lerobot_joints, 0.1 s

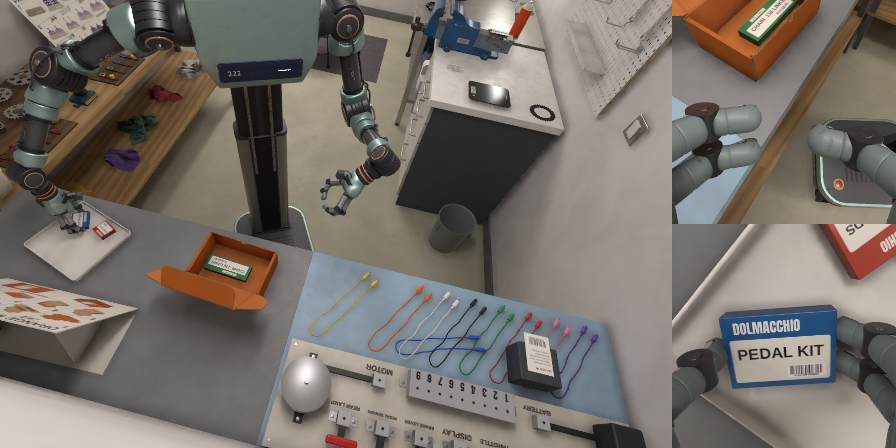R joints -35 61 56 95 -50 -47, 152 -670 872, 0 10 -99, 100 1 0, 65, tips 0 -43 145, 12 38 147, -12 39 146. L joints -3 15 111 64 -96 15, 399 125 1070, 2 -75 -67, -100 0 -3, 26, tips 0 22 129, 12 -21 131, -12 -21 131. Torso joints 921. Base. Camera 1003 -99 1914, -51 24 -83, 28 96 10
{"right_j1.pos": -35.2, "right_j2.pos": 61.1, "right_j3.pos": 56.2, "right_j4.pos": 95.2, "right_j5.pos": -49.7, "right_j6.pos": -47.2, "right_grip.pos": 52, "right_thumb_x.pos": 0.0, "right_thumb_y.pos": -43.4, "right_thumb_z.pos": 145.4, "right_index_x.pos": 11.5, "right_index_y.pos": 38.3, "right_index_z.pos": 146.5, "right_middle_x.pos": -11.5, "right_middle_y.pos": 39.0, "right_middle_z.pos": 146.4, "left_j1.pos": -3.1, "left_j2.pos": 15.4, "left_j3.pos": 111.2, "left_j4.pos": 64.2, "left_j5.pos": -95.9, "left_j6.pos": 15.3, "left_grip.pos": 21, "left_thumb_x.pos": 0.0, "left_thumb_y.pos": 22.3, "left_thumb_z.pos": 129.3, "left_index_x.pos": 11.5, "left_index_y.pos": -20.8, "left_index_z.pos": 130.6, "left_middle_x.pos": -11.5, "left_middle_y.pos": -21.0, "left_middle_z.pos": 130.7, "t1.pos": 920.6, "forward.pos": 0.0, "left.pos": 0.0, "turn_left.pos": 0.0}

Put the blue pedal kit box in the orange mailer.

{"right_j1.pos": -34.9, "right_j2.pos": 60.9, "right_j3.pos": 55.9, "right_j4.pos": 94.9, "right_j5.pos": -50.1, "right_j6.pos": -47.2, "right_grip.pos": 40, "right_thumb_x.pos": 0.0, "right_thumb_y.pos": -27.7, "right_thumb_z.pos": 143.5, "right_index_x.pos": 11.5, "right_index_y.pos": 23.8, "right_index_z.pos": 144.6, "right_middle_x.pos": -11.5, "right_middle_y.pos": 25.5, "right_middle_z.pos": 144.4, "left_j1.pos": -3.1, "left_j2.pos": 15.4, "left_j3.pos": 111.2, "left_j4.pos": 64.1, "left_j5.pos": -96.0, "left_j6.pos": 15.3, "left_grip.pos": 21, "left_thumb_x.pos": 0.0, "left_thumb_y.pos": 22.6, "left_thumb_z.pos": 129.7, "left_index_x.pos": 11.5, "left_index_y.pos": -21.4, "left_index_z.pos": 130.5, "left_middle_x.pos": -11.5, "left_middle_y.pos": -21.3, "left_middle_z.pos": 130.6, "t1.pos": 920.6, "forward.pos": 0.0, "left.pos": 0.0, "turn_left.pos": 0.0}
